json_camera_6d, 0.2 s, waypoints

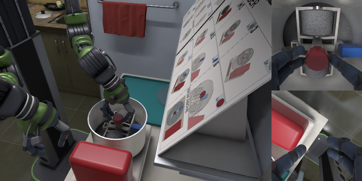R -240 156 557, 0 78 63, -91 25 -31, 35, tips 0 -27 145, 12 25 146, -12 25 146. L -67 100 741, -1 77 64, 95 21 -23, 41, tips 0 30 145, 12 -29 146, -12 -28 147. Base. Camera 1556, 0 -77 -63
{"right": {"position": [-0.240, 0.156, 0.557], "rotation": [0.404, 0.577, -0.710, -0.915, 0.254, -0.313], "gripper": 0.035, "thumb": [0.000, -0.027, 0.145], "index": [0.012, 0.025, 0.146], "middle": [-0.012, 0.025, 0.146]}, "left": {"position": [-0.067, 0.100, 0.741], "rotation": [0.307, -0.604, 0.736, 0.952, 0.205, -0.229], "gripper": 0.041, "thumb": [0.000, 0.030, 0.145], "index": [0.012, -0.029, 0.146], "middle": [-0.012, -0.028, 0.147]}, "base": [0.000, 0.000, 0.000]}

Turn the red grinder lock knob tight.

{"right": {"position": [-0.240, 0.157, 0.557], "rotation": [0.404, 0.577, -0.710, -0.915, 0.254, -0.314], "gripper": 0.035, "thumb": [0.000, -0.026, 0.145], "index": [0.012, 0.025, 0.146], "middle": [-0.012, 0.025, 0.146]}, "left": {"position": [-0.066, 0.100, 0.739], "rotation": [-0.059, -0.633, 0.772, 0.998, -0.036, 0.047], "gripper": 0.044, "thumb": [0.000, 0.031, 0.145], "index": [0.012, -0.030, 0.146], "middle": [-0.012, -0.029, 0.146]}, "base": [0.000, 0.000, 0.000]}
